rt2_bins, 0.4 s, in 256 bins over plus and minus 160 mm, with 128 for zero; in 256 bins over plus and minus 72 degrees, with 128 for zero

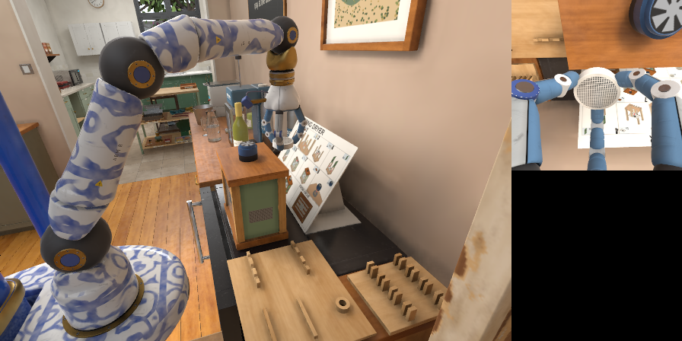R 534 150 301, 1 5 -100, 51 86 5, 48, tips 0 -31 145, 27 17 145, -28 17 145. Base. Camera 302 -471 539, 21 87 -44, 96 -27 -6

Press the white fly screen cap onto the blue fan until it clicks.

0 78 171 136 125 125 128 196 128 128 128 128 128 128 128 128 128 128 128 128
